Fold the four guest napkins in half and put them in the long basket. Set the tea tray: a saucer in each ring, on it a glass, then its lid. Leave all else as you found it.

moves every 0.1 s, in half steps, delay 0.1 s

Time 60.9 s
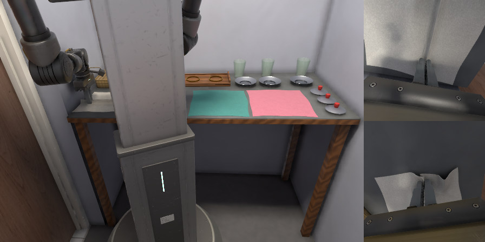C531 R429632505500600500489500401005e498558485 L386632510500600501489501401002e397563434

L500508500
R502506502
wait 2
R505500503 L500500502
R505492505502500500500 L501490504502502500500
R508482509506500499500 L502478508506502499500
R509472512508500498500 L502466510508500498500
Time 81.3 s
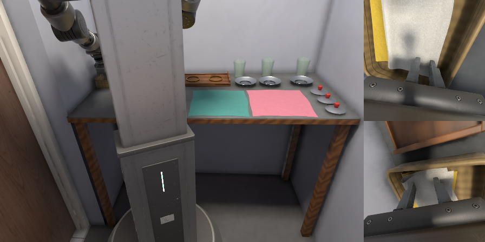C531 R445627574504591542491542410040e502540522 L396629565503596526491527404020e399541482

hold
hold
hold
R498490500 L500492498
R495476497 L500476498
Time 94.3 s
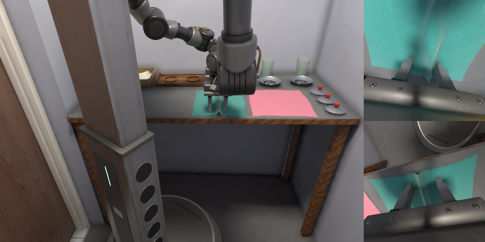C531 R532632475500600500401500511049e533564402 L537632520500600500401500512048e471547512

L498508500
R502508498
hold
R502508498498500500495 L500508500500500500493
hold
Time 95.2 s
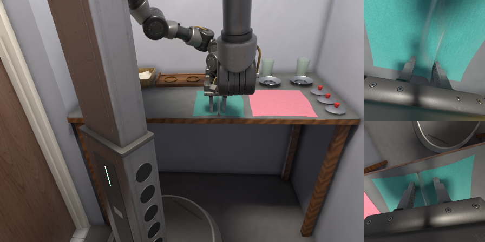C531 R532632475500600500401500511040e533564402 L537632520500600500401500512039e471547511

R502508498 L498508500
hold
R502508498500500500494 L498508500500500500494
hold
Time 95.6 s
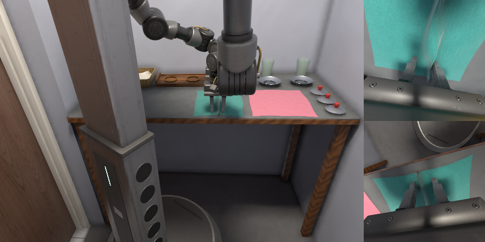C531 R532632475500600500401500511029e533564402 L537632520500600500401500511029e471548511

hold
hold
R502506500498500500494 L500508500500500500494
hold
R502508500
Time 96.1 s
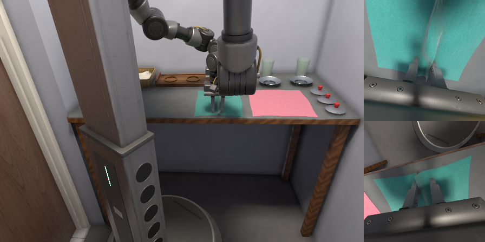C531 R532632475500600500401500511024e533564402 L537632520500600500401500511025e471548511

hold
R502508498500500500493 L498506500498500500493
L498508500
R504506499
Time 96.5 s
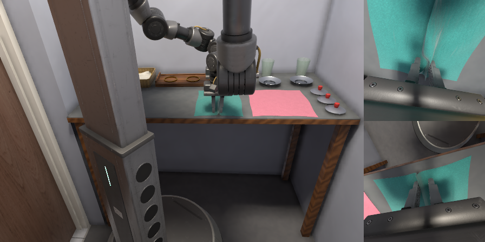C531 R532632476500600500401500511018e533564403 L537632520500600500401500511018e471548511

hold
R504508499500500500495 L500508500500500500495
hold
hold
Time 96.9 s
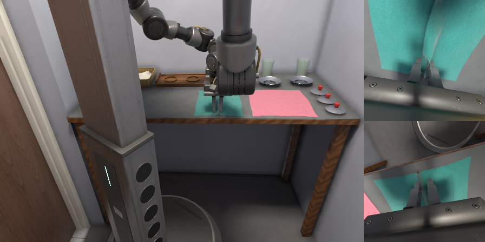C531 R532632476500600500401500511014e533564403 L537632520500600500401500511015e471548511

hold
R503506497500500500493 L498508500500500502493
R503506497500500500493 L498508500500500500493
R500508498
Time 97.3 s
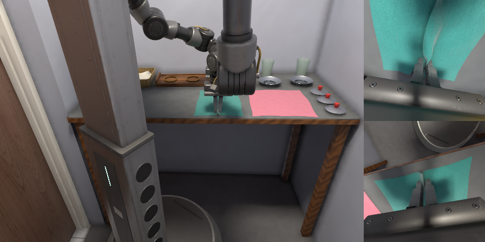C531 R532632475500600501401500511006e533564402 L537632520500600500401500512007e471548511

hold
hold
hold
hold
R500506498
hold
R500508498
hold
hold
hold
hold
hold
hold
R500506498
hold
R500508498
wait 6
R500506498
hold
R500508498
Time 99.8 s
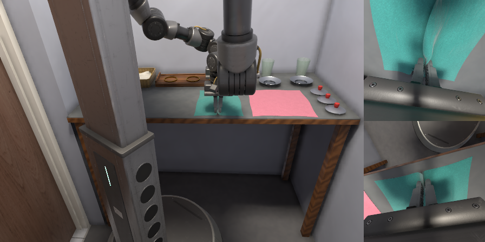C531 R532632475500600501401500511006e533564402 L537632520501600500401501512007e471548511

hold
hold
hold
hold
hold
hold
R500506498
hold
R500508498
hold
hold
hold
hold
hold
hold
R500506498
L498510500
R500508498 L498508500
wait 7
R500506498
hold
hold
R500500498498498498500 L498502500498498500500
R500492498497498497500 L498492500498496498500
R502478500497496495495 L496480501499496496500
R504466499499496494500 L496466501499494494495
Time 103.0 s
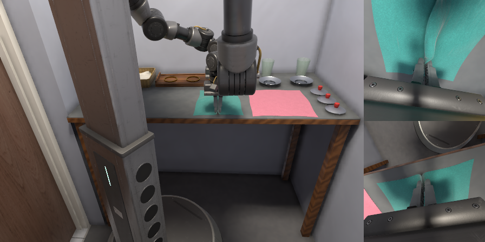C531 R532631475501600499401501510005e533564402 L537631520501600499401501510006e470548511

R502456500501496494500 L494458499501494494500
R502454500500496492500 L496454499500494492500
R506452499500492490500 L495452497500494490500
R510454498498490488500 L494452499498490488500
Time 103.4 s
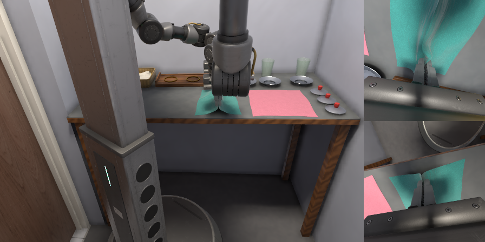C531 R533623475506600500400506507002e530564402 L536623520506600500400506507004e465551509

R514456497499488486500 L491458498499488488500
R516460497499486484500 L489462496499484486500
R517466494500482482500 L489466494501482484500
R517472494501482484500 L489470494501482484500e464518475
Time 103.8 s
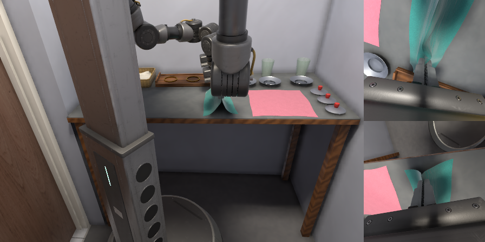C531 R536614475517599500401517497002e530564401 L534614519517599500402517496004e458557501

R517476494501482484500 L489476494503482483500e459518482
R518478496501482484500 L491478494503482483500e458516486
R518480496501482484500 L490482492503482483500e452516486
R518480496503482483500 L490480492503482483500e449512492
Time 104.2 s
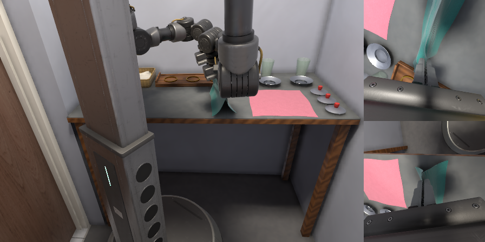C531 R539609474528596504405528485002e535564400 L532609518527596504405528485003e450560497

R518480496503482483500 L490480492503482483500e447510501
R518480496503482483500 L490480492503482485500
R516480499503484485500 L492482491503484485500
R514484499503484487500 L492484491503486487500
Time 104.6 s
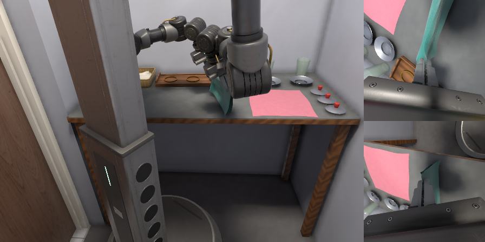C531 R542606473536593509410537476002e540564399 L531606517535593509410536476003e443562497

R512486499504488489500 L492486493504488489500
R508490500503492493500 L495490495502492491500
R504496499501496496500 L497494497
L500498498502498498500
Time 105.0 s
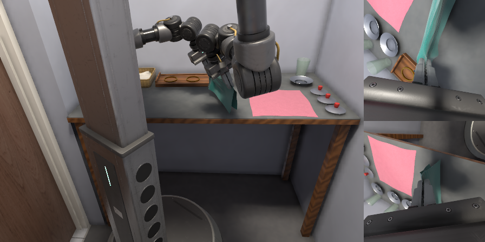C531 R544603473541590514415543471002e545563398 L529603516541590513415543470003e435562501

R500500500
hold
hold
hold
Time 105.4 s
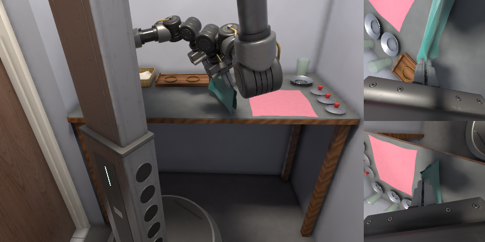C531 R544603473542590514415544470002e545563398 L529603515541590514415543470003e434561502

hold
hold
hold
hold
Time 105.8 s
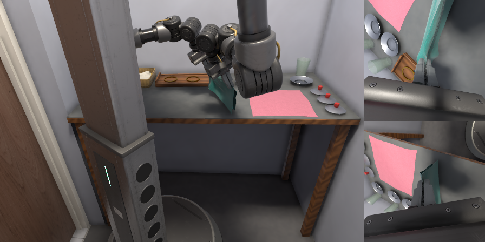C531 R544603473542590514415544470002e545563398 L529603515541590514415543470003e434562502

hold
hold
hold
hold
